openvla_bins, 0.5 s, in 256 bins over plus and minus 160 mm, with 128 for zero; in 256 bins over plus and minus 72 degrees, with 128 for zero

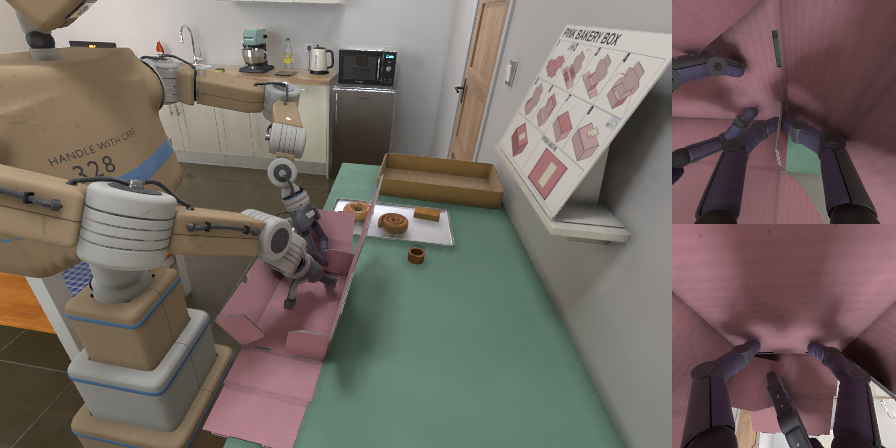R -54 136 844, 17 38 91, -95 -18 25, 55, tips 0 -36 146, 0 36 146. L -26 87 873, 41 88 26, 27 -38 88, 0, tips 0 4 145, 0 -9 146. Base. Camera 573, 2 -85 -52

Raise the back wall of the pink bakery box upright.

127 128 128 128 128 128 133 128 128 128 128 128 128 125 132 131 127 129 127 0 128 128 128 128 128 128 128 128 128
